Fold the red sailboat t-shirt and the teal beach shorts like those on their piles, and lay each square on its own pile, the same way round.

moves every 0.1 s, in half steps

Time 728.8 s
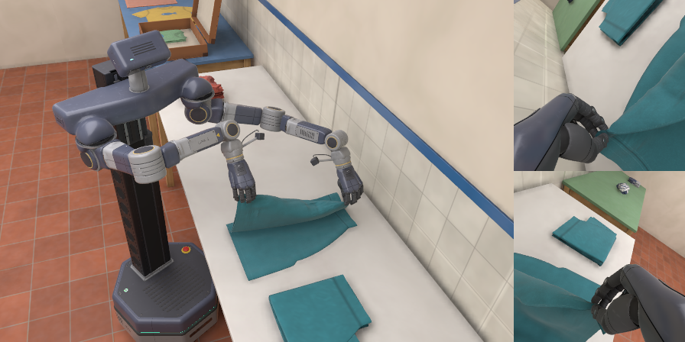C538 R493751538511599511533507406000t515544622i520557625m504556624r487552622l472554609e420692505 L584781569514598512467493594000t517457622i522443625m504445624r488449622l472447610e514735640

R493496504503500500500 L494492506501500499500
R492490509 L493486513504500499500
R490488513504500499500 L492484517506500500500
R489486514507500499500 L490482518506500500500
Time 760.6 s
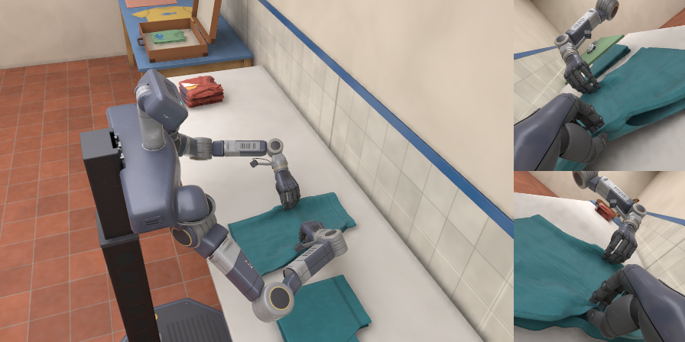C538 R543797530491596528470471591002t520535624i524552626m504552626r488548622l473549610e510754435 L528797577510594468470534589000t517456621i521440625m504441625r487444622l472443609e442763623

R499478497502500501500 L498478499
R499478497m501490495 L498478499502500501500
R499480497t499525490 L498480499502500501500
R498482499 L498482499504500501500
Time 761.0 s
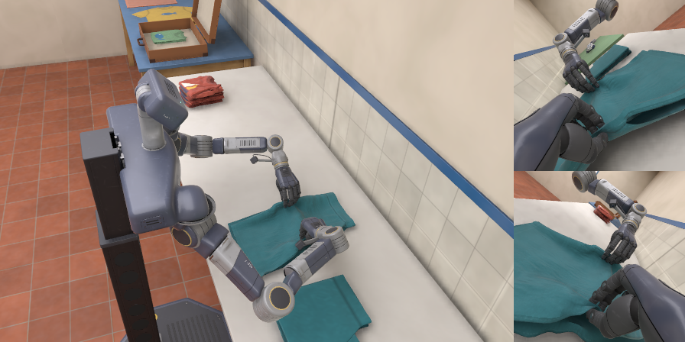C538 R543793530490595529470470591002t520535624i524552626m505552626r488548622l473549610e510753434 L528793577510595470470532590000t517456621i521440625m504441625r487444622l472443609e442761624

R498488499 L498488499
R498494499i496484493
hold
hold
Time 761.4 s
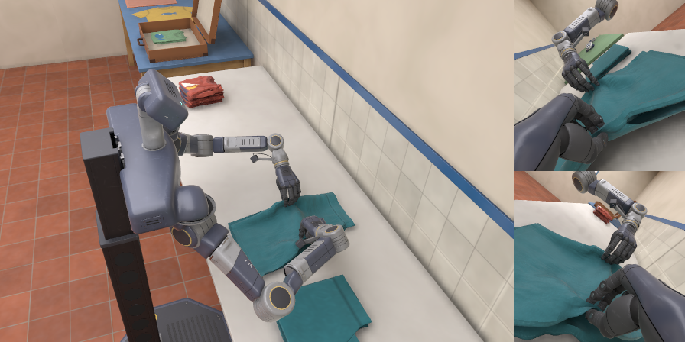C538 R543792530490595529470470591002t520534624i528550625m505552626r488547622l473549610e510753434 L528792577510595471470531590000t517456621i521440625m504441625r487444622l472443609e443760625

Ri492487495
hold
Ri494485494
R496500501t499525490i499482493m500491496
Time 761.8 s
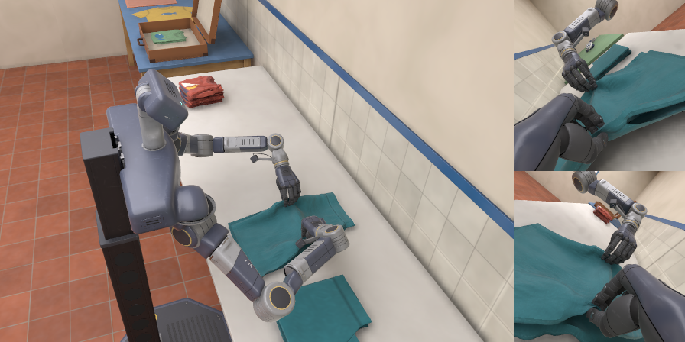C538 R543792530490595529470470591000t519536624i519552626m505550625r488547621l473549610e510753434 L528792577510595471470531590000t517456621i521440625m504441625r487444622l472443609e443760625

hold
hold
Rt499525490m500492496
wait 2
R499502497 L497502501
R499508496 L497508501
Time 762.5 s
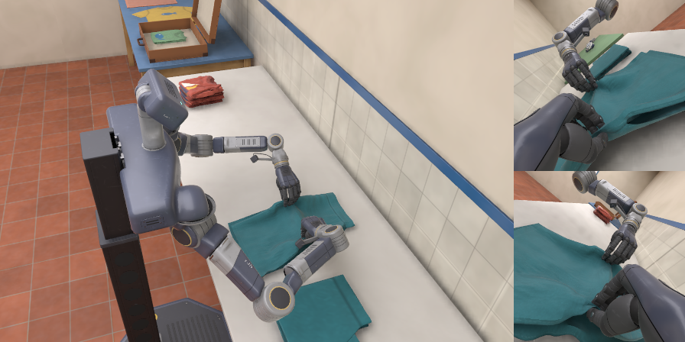C538 R543792530490595529470470590000t519536624i519552626m504549626r488547621l473549610e510753434 L528792577510595471470531590000t517456621i521440625m504441625r487444622l472443609e442760625

R501512492 L497514501
R501514492 L497516501
R499514491 L496518501
R500514489t499525490m501491496 L496518501
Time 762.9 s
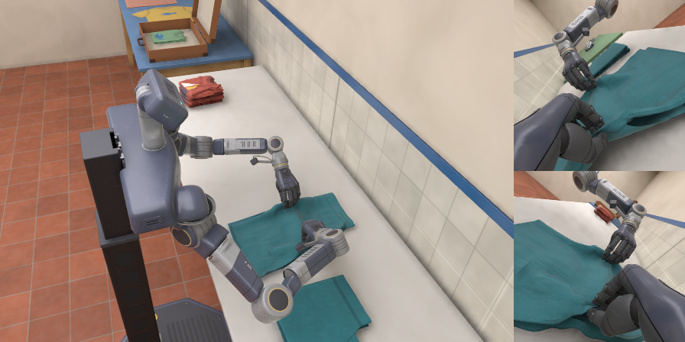C538 R543796528490595529470470590000t519536624i519553626m504550626r488547621l473549610e509755433 L527796578510595471470531590000t517456621i521440625m504441625r487444622l472443609e442762624

R502514490 L497518501m500506497
R502514490i501481492e498500499 L497516501
R501514492t499526489e498500499 L497516501
R501510492e498502499 L497512503
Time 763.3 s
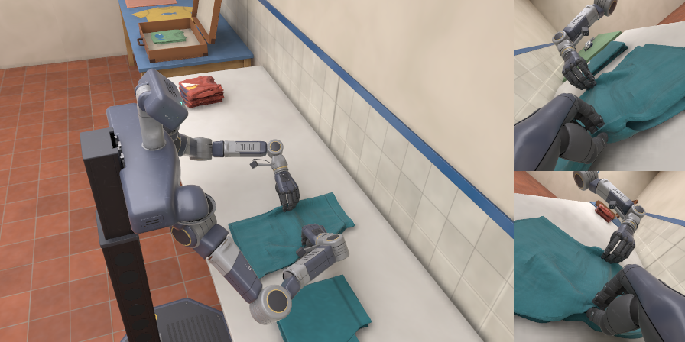C538 R544799527490595529470469590000t519537624i519553626m505550627r488547621l473549610e508755433 L527800578510595470470531590001t517455621i521439625m504440625r487444622l472443609e442763623

R501504492t498520492i501485494m500493496r499502500l499502500 L497506503502500501500
R501500492496500499500t497510497i502494497m500500497r499506500l499506500 L496500505504500501500
R503498492494500498500t496498500i502507500m499509499r500510500l498512500 L497498508506500500500t500490496i500511496m501505498r500500499l500499500
R501496492494500498500t495499501i501501499m500503498r500507500l500506500 L497496508506498500500t499502501i500504499m500501500r500496499l500496500
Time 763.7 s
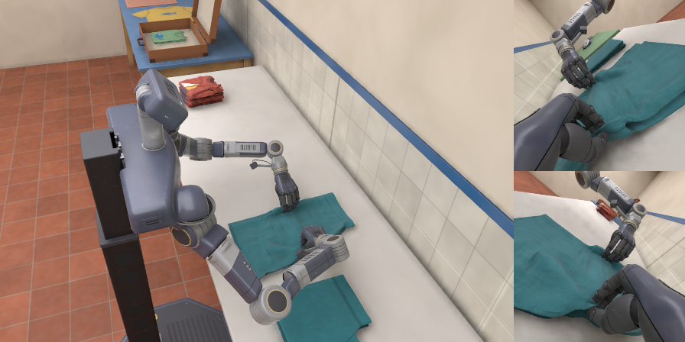C538 R544800526490596527470471591003t519539624i521558627m504556627r487553621l472555610e508755433 L527801578509596473471529591001t517455621i521439625m504440625r487444622l472442609e442763623

R501496492494500498500t495492501i500506498m500507498r500509500l501509500 L495496507506498502500t498512503i500499500m500498500r500494500l500493500
R499496496t498496500i500502498m500503499r500505500l501504500 L496496505504500501500t498514503i500498500m500497500r500494500l500493500
R499498496496500499500t500493500i500507500m500507500r500508500l501507500 L496498505504500501500t498515502i500495500m500495500r500494500l500494500e504488508
R499498496494500498500t500497500i500503501m500502501r500504500l500504500 L497498503504500501500t499507501i500497500m500497500r500497500l500497500
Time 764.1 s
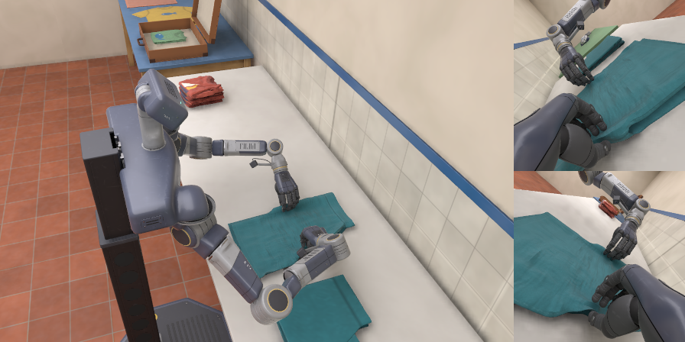C538 R545799524491597524469475592014t515532624i521562625m504562625r487562621l472563610e509754432 L526801580508597476469525592017t515469624i521437625m504437625r487437622l472434609e442761624

R499496496t500494500i500506500m500505500r500506500l500507500 L497496503504500501500t500505500i500495500m500495500r500495500l500496500
R499496496497500497500t500497500i500502500m500502500r500503500l500503500 L497496503504500501500i500497500m500497500
R500496494495500496500t500494500i500505500m500506500r500506500l500506500 L496496505506500502500t500504500i500495500m500495500r500495500l500495500
R499494496t500497500i500502500m500503500r500503500l500502500 L496496505i500497500
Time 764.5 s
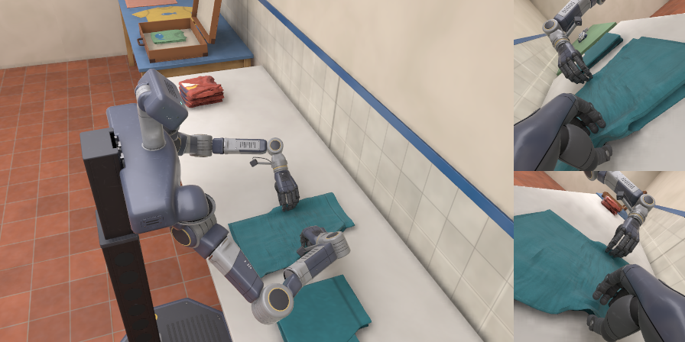C538 R545799523493598521469478593025t515527624i521567625m504567625r487568621l472570610e509752432 L526800581507598479469522593027t515475624i521432625m504432625r487432622l472430609e442760625

R499482497498500499500t500494500i500506500m500506500r500505500l500505499 L497482503502500501500t500504500i500495500m500495500r500495500l500495500
R498468499t500498500i500502500m500502500r500502500l500502499 L497468501i500497500m500497500r500497500
R498462499500502500500t501494500i500506500m500506500r500506500l500506500e510478495 L498462499t501505500i500495500m500495500r500495500l500495500
R498466499497506501500t501497500i500502500m500502500r500503500l500503500 L497464497502496501500t500503500i500497500m500497500r500497500l500497500
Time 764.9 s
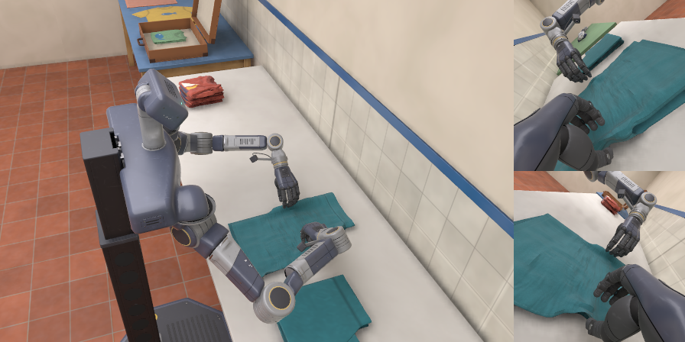C538 R545793522494598520469479593035t515522624i521572625m504572625r487573621l472574609e510749431 L526795581506598480469521593037t515479624i521427625m504427625r487427622l472425609e442758627

R498474499496512501500t500495500i500505500m500505500r500505500l500505500 L499470497503488503500t500504500i500496500m500496500r500496500l500496500
R497480501496518501500i500502500m500502500r500502500l500502500 L498478499503482503500t500503500
R496484499495522502500t500496500i500504500m500504500r500503500l500504500 L496482499503478503500t500504500i500497500m500497500r500497500l500497500
R495484496493524502500 L497482497504476506500r500497500l500497500e488490510
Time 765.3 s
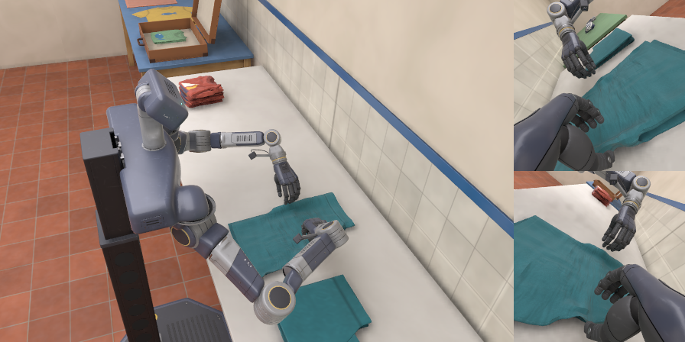C538 R545789522495598517482483597044t515517624i521576625m504576625r487577621l472579609e510746428 L526790581506598483457518589045t515483624i521423625m504423625r487423622l472421609e440756628

R495486496493524502500t500497500i500503500m500503500r500503500l500503500 L497482497504474506500t500503500i500497500m500497500r500497500l500497500e489486513
R496488494493526502500t500497500i500503500m500502500r500503500l500502500 L494484498504474506500t500503500i500497500m500497500r500497500l500497500
R496488494493526502500t500497500i500503500m500503500r500503500l500503500 L493486495504476506500t500503500
R494490494493524502500e498476487 L493488495504476506500t500503500i500497500m500498500r500497500l500498500
